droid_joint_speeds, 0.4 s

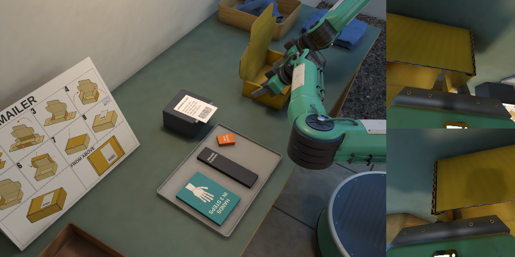R joints 104 20 -117 100 -121 59 -91, 677 -37 21, 59 5 -81, -8 100 0, 9. L joints 93 40 -102 111 49 -73 85, 658 164 36, 62 5 -78, -8 100 0, 27. Torso joints 455. Base. Camera 334 1044 838, 37 -56 -74, -82 -57 1

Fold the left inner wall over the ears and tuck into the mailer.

[0.01, 0.00, 0.00, 0.00, 0.01, 0.00, 0.00, 0.99, 0.04, 0.02, 0.01, 0.02, 0.04, 0.00, -0.02, 0.86, -0.003, 0.000, 0.000, 0.000]
